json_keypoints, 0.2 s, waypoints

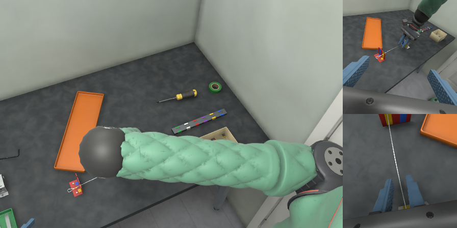R 693 -358 59, 35 20 -91, 66 -75 9, 24. L 765 -9 284, -12 -89 -44, -99 13 1, 110. Camera 418 285 1357, 7 -60 -80, -97 -22 8
{"right": {"points": [650.2, -382.5, 168.3, 678.1, -342.0, 56.6, 707.0, -375.0, 60.6]}, "left": {"points": [779.2, 98.0, 336.2, 700.1, -0.4, 284.3, 829.0, -17.7, 283.6]}}

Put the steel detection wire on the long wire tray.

{"right": {"points": [650.6, -380.8, 165.9, 687.0, -350.2, 55.3, 699.9, -365.4, 57.1]}, "left": {"points": [779.1, 98.0, 336.4, 700.1, -0.3, 284.3, 829.0, -17.6, 283.8]}}
